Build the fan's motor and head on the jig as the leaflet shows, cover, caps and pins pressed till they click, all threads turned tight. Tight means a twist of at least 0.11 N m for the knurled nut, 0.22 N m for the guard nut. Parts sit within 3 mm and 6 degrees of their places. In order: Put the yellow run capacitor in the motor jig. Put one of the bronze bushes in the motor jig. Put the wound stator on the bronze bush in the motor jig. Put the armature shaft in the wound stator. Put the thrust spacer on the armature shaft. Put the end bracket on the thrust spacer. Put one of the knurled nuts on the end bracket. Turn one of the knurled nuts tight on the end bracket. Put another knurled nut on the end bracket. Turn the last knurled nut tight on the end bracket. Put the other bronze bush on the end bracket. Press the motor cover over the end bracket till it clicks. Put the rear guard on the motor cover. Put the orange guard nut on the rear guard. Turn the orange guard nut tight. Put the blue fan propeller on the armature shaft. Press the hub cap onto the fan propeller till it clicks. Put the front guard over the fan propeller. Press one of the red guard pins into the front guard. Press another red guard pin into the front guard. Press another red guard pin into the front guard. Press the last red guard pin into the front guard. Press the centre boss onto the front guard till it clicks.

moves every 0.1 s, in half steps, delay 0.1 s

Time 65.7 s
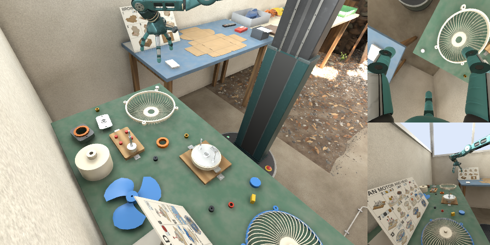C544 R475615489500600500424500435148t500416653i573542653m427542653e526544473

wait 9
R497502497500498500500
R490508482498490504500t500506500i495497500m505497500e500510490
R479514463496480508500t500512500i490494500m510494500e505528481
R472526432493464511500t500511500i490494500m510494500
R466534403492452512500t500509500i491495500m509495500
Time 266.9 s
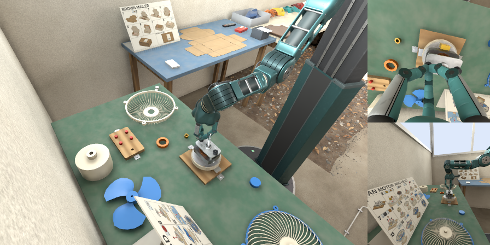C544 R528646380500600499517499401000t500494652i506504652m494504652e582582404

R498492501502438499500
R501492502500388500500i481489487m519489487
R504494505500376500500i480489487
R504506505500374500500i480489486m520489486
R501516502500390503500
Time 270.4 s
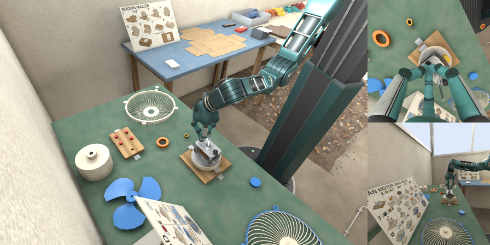C544 R528646381500600500595500468000t500494652i506503652m494504652e595593415

R504522502499566498500
R504522502500616497500
R503520500502628496500t500515492i482489488m518490488
R501516502502630496500t500510495i487492492m513493492
R500508500503614497500t500506497i492495496m508496496
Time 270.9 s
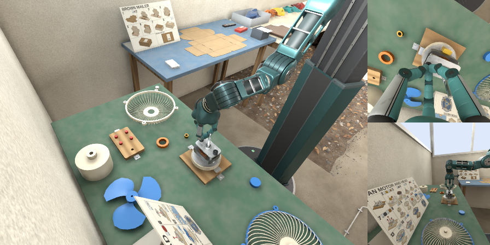C544 R528646381499600498535499406000t500494652i506503652m494504652e585585406

R498500501503530497500
R498494501502438499500t500508497i491495495m509495495
R501492502500386500500t500509496i489494494m511494494
R503494503501376502500t500510495i488493493m512493493
R504506505501374502500t500511494i487492492m513493492
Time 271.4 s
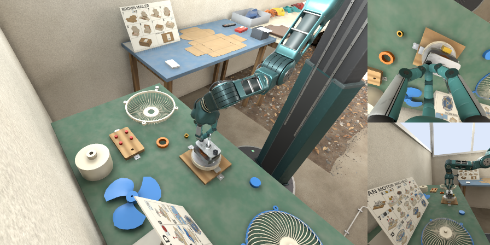C544 R527645380501600499571499430000t500493653i506504653m493504653e590590410

R503516503501392502500t500512493i486492491m514492491
R503520503500474500500t500513493i485491490m515491490
R504522502500564500500t500513493i484491490m516491490
R504524502500616497500i483490489m517490489
R501522502500628497500t500515492i482490488m518490488
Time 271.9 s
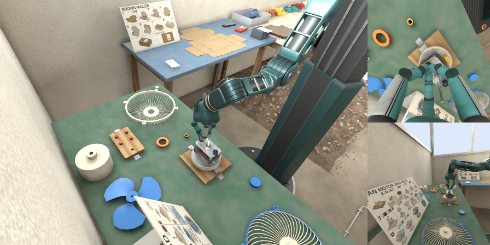C544 R528646381499600499573500431000t500494653i506504653m494504653e591590411

R501516502502630496500t500515491i481489487m519489487
R498508501502614496500t500516491i480489486m520489486
R498500501503532497500
R498494501502438499500
R501492502502386499500
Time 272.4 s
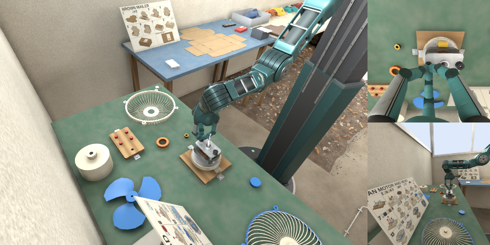C544 R527646380500600499534499406000t500494653i506503653m494504653e585585406

R503494503500376500500
R504506505501374502500
R503516503500392503500
R503520503501474502500
R503522500500564500500
